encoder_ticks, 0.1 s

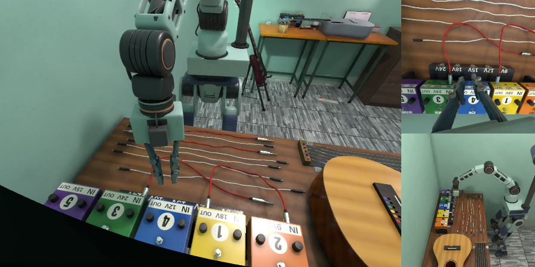R joints 6 45 -3 79 6 47 -25, 653 -76 155, 15 2 -99, -22 97 -1, 21. Torso joints 398. Base. Camera 908 25 545, -72 -6 -69, -9 100 1
2121,2563,2017,2949,2118,2588,1764,21,398,0,0,2048

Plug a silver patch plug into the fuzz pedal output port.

2109,2553,2064,2971,2090,2586,1665,24,398,0,0,2048
